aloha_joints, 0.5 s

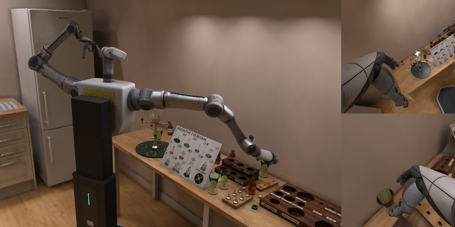R joints 45 87 -107 64 148 18 50, 477 -896 946, 70 7 -71, 9 -100 0, 81, tips 11 2 134, 26 99 136, 7 99 136, -11 44 71. L joints 14 106 51 115 138 -95 27, 343 351 1523, -9 -15 -98, -85 53 0, 99, tips 9 6 133, 26 -109 135, 7 -109 135, -11 -44 72. Torso joints 852. Base. Camera -1350 -1042 1782, 87 39 -30, 42 -91 3
[0.238, 1.849, 0.891, 2.005, 2.405, -1.652, 0.466, 0.96, 0.009, 0.006, 0.133, 0.026, -0.109, 0.135, 0.007, -0.109, 0.135, -0.011, -0.044, 0.072, 0.790, 1.518, -1.872, 1.108, 2.577, 0.309, 0.873, 0.78, 0.011, 0.002, 0.134, 0.026, 0.099, 0.136, 0.007, 0.099, 0.136, -0.011, 0.044, 0.071, 0.852, 0.000, 0.000, 0.000]

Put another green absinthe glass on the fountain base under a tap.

[0.238, 1.849, 0.891, 2.005, 2.405, -1.652, 0.466, 0.96, 0.009, 0.007, 0.133, 0.026, -0.109, 0.135, 0.007, -0.109, 0.135, -0.011, -0.044, 0.072, 0.753, 1.374, -1.842, 0.934, 2.568, 0.283, 0.907, 0.78, 0.011, 0.002, 0.134, 0.026, 0.100, 0.136, 0.007, 0.099, 0.136, -0.011, 0.044, 0.072, 0.852, 0.000, 0.000, 0.000]
